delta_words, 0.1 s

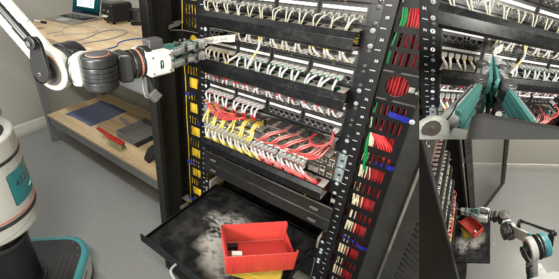R -32 225 825, 77 0 63, 63 0 -77, 0. Camera 810, 0 51 86, 100 0 0

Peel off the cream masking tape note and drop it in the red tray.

R left 3 down 1 near 4 tipaway 0
